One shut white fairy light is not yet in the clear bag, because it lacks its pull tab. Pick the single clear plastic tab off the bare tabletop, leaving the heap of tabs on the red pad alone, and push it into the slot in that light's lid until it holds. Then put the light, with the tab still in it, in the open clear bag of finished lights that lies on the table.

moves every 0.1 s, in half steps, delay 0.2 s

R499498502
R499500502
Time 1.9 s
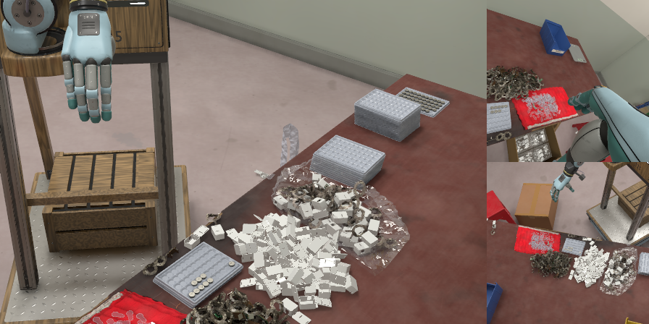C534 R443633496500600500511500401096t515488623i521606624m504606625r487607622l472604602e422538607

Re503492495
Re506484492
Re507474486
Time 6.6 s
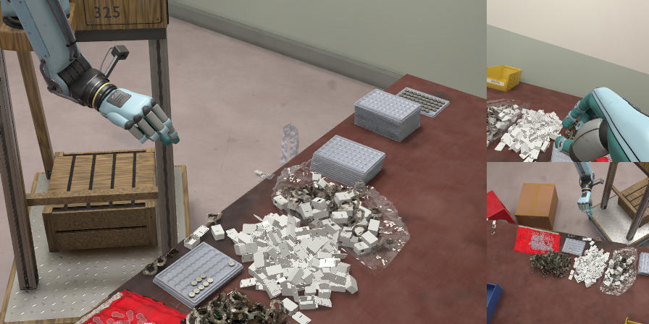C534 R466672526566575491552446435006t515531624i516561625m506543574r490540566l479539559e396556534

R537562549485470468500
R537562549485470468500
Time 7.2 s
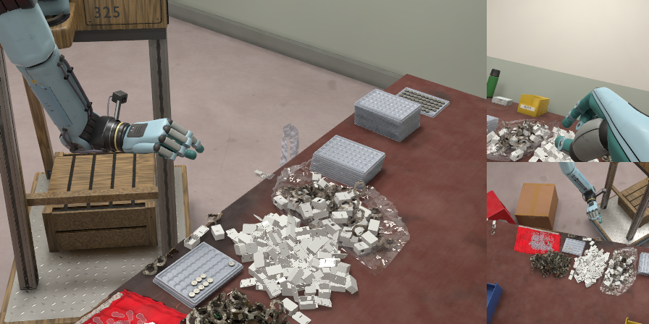C534 R477688539584554502549424458006t515532625i516561625m506543575r490540566l479539559e401592516

R567576576
R571574578
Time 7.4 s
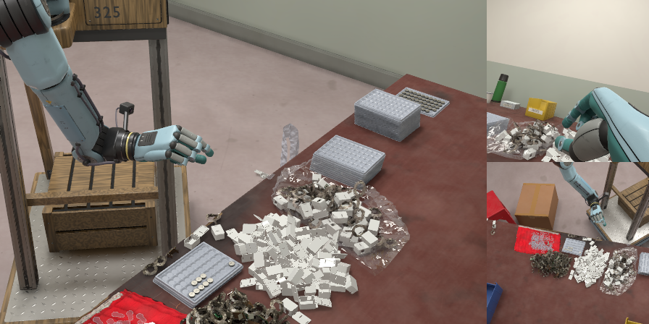C534 R482694544586551504548422461006t515532625i516561625m506543575r490540566l479539559e406603515

R574572577
R575568578
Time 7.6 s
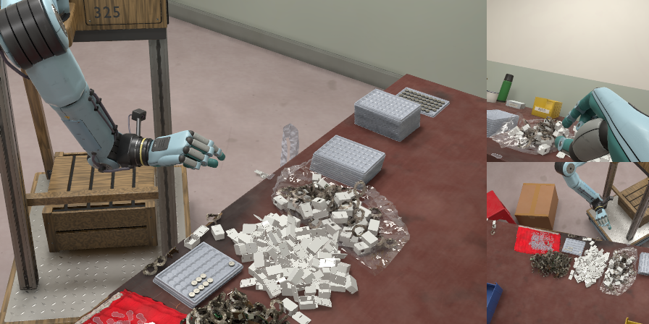C534 R488701551587550505548421461006t515532625i516561625m506543575r490540566l479539559e412613515

R574564577e577586536
R567554568
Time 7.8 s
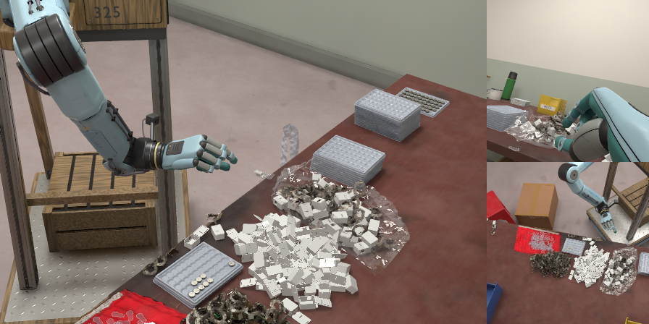C534 R495707557587550505548421461006t515532625i516561625m506543575r490540566l479539559e418622516

R560544559
R547532545
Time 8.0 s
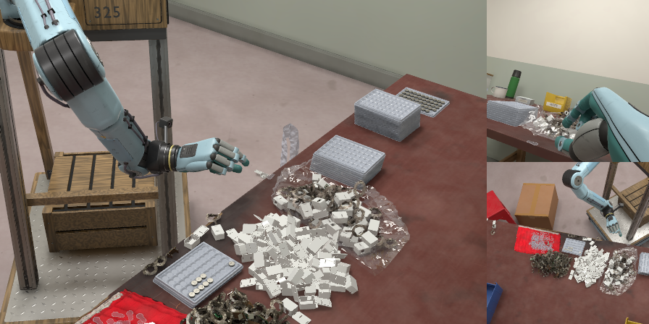C534 R502713564587550505548421461006t515532625i516561625m506543575r490540566l479539559e424630519

R535520535
R518510519
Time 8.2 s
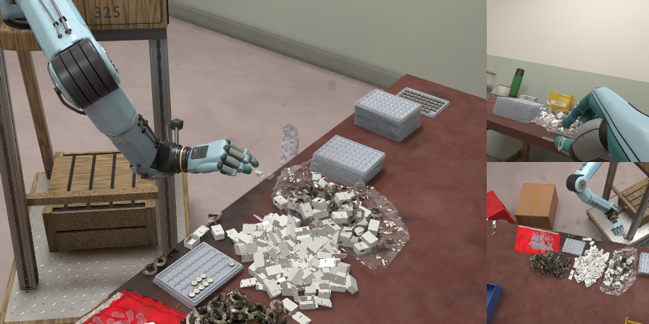C534 R507717568587550505548421461006t515532625i516561625m506543575r490540566l479539559e430636522

hold
hold
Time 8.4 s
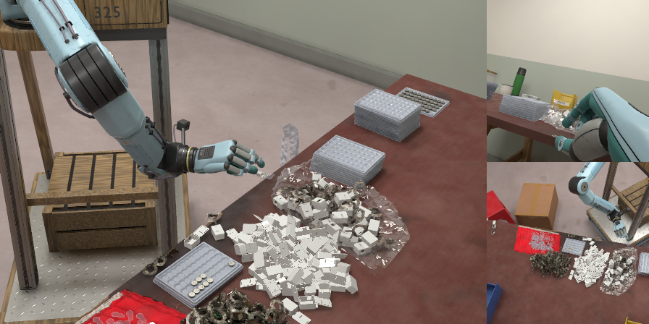C534 R510719571586550505548421461006t515532625i516561625m506543575r490540566l479539559e433639524

R499498502
hold
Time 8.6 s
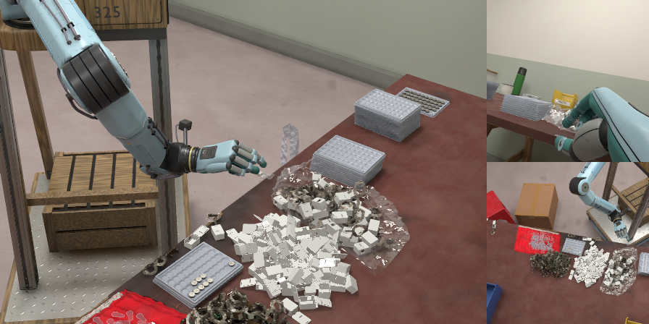C534 R510719572586550505548421461006t515532625i516561625m506543575r490540566l479539559e434640525

hold
hold
R499496502
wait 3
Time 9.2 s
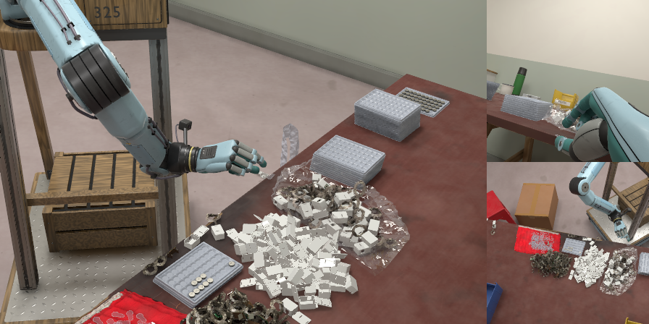C534 R510719572586550505548421461006t515532625i516561625m506543575r490540566l479539559e434640525

R501502498498500499500
R505506496497500498500
R509512494494500494500
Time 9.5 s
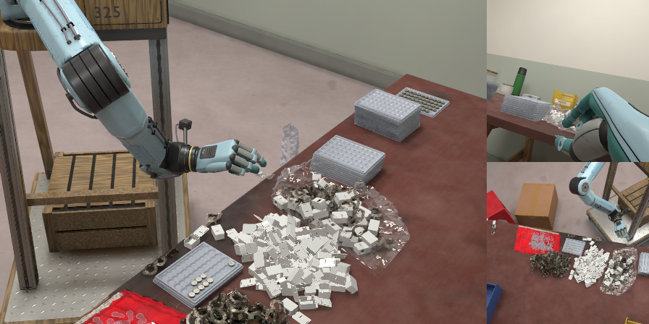C534 R510719572586550505548421461006t515532625i516561625m506543575r490540566l479539559e434639525

R513516492493500493500
R515518488494500491500
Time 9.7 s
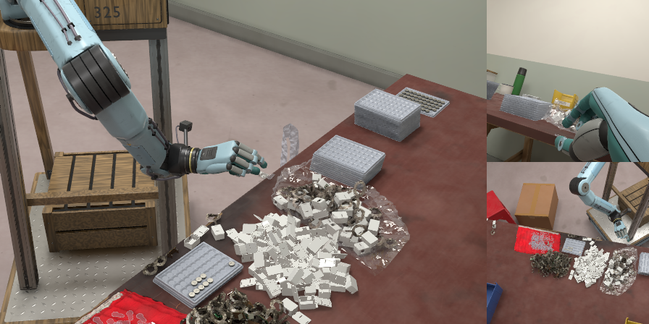C534 R511720571587549504547420462006t515532625i516561625m506543575r490540566l479539559e434640525

R517518489494500491500
R513514492494500494500
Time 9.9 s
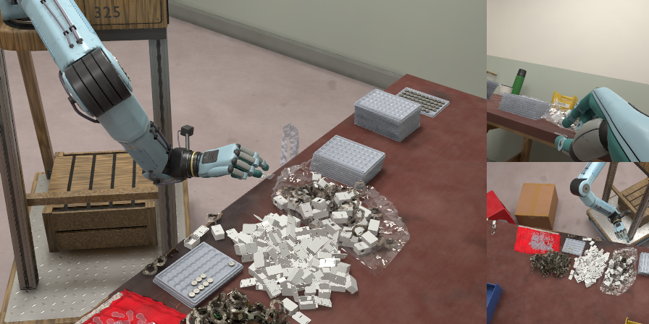C534 R512721570588547503545418464006t515532625i516561625m506543575r490540566l479539559e434642526

R509510494496500495500
R505508496
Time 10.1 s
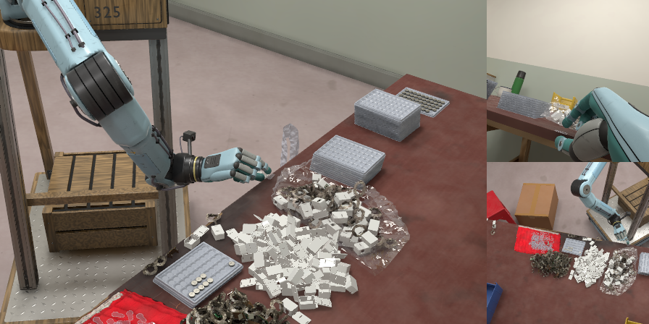C534 R513723569589545503543417465006t515532625i516561625m506543575r490540566l479539559e435644527

R501508498
R499506502
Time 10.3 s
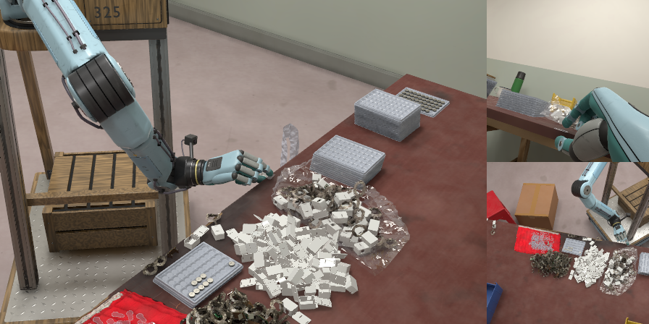C534 R514724568590544502542416466006t515532625i516561625m506543575r490540566l479539559e435645527

R499504502
hold
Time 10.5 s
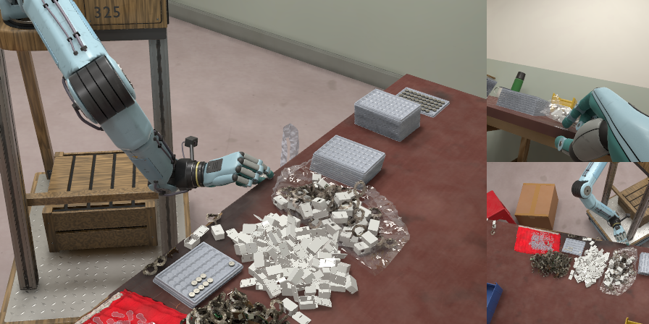C534 R514725568590544502542416466006t515532625i516561625m506543575r490540566l479539559e435646528

hold
hold
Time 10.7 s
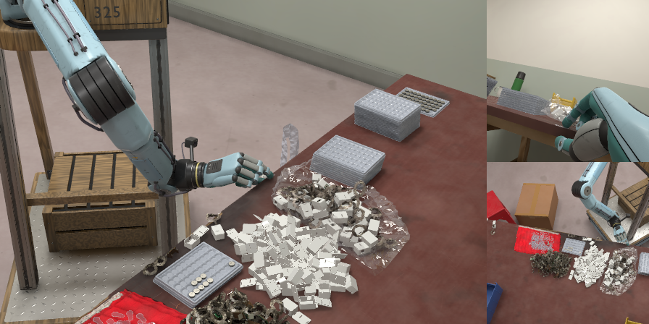C534 R514725568590544502542416466006t515532625i516562625m506543575r490540566l479539559e435647528

R499500502
R496500502
R495500504498500499500i499500501
R495498504
R495498504
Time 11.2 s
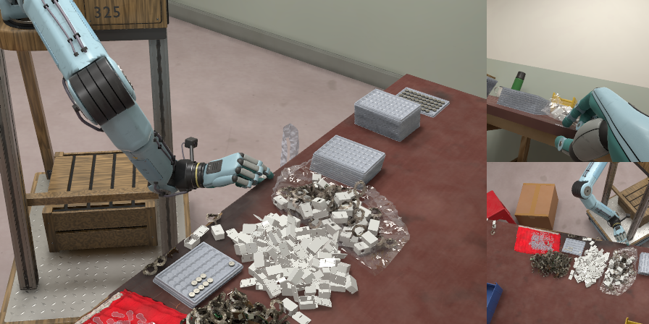C534 R514725568590544502542416466006t515532625i516562625m506543575r490540566l479539559e435647528

R495498504
Ri500498499
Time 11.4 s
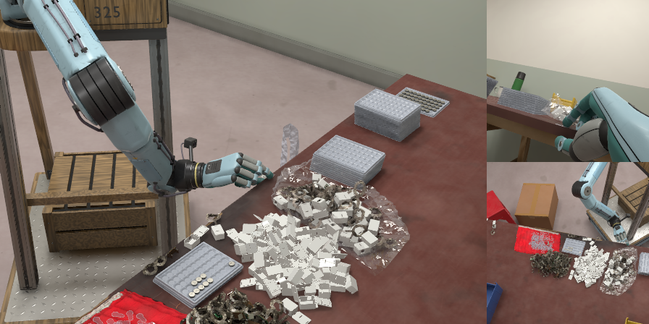C534 R514725569590543502541415467007t515532625i515563626m506543575r490540566l479539559e435648528

hold
Ri500498499
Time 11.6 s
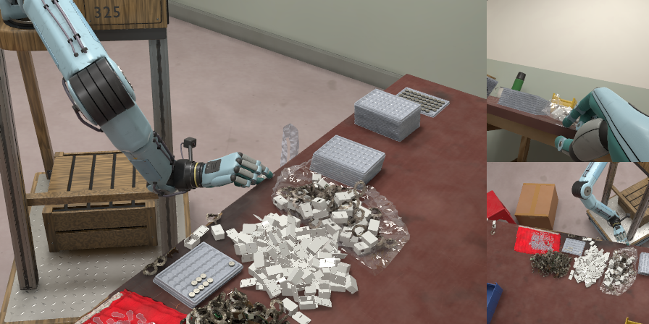C534 R513725569590543502541415467007t515532625i515563626m506543575r490540566l479539559e435648528

Ri500498499
hold
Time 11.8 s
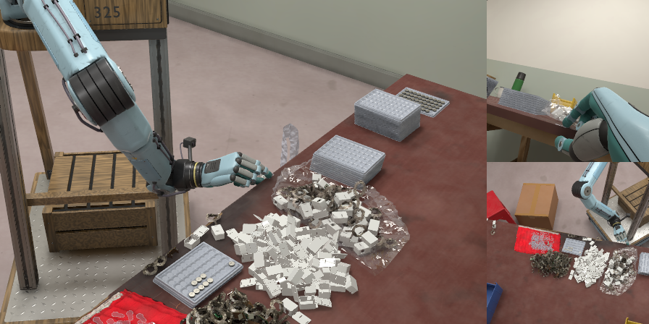C534 R513725569590543502541415467006t515532625i515562626m506543575r490540566l479539559e435648528

hold
hold
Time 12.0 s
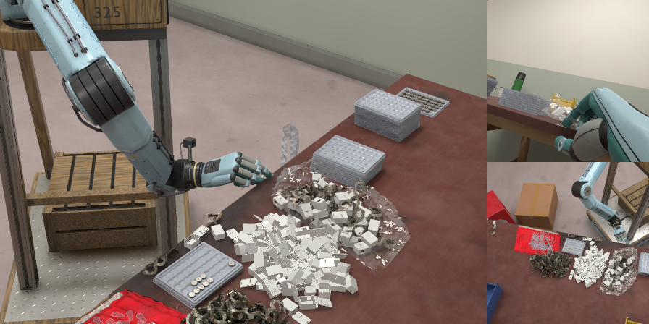C534 R513725569590543502541415467006t515532625i515562626m506543575r490540566l479539559e435648528

hold
hold
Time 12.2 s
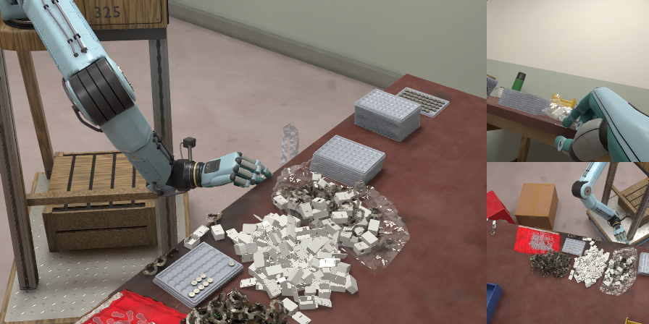C534 R513725569590543502541415467006t515532625i515562625m506543575r490540566l479539559e435648528

Rt500504500i500501500
Rt500506500
